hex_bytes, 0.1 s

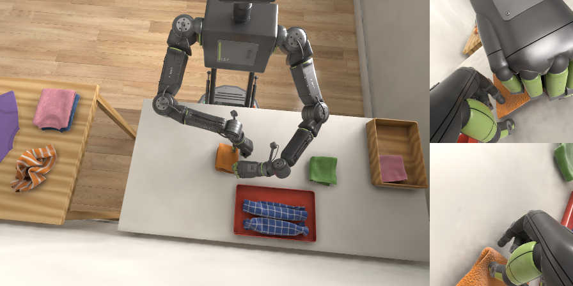R 115 1099 294, -30 93 -20, 95 29 -7, 14, tips 15 26 124, 15 68 125, 7 44 74, -10 40 66, -21 39 59. L 113 1100 209, -30 95 3, 95 30 -7, 15, tips 15 -26 124, 15 -68 125, 7 -43 74, -10 -41 66, -22 -39 60. Base. Camera 1125, 0 96 29, 100 0 0

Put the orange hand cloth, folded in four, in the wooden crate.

800800800800800800DA68008008008008008008008008008008008008008008007FD7FC804800800800D93800800800800800800800800800800800800800800800800800800
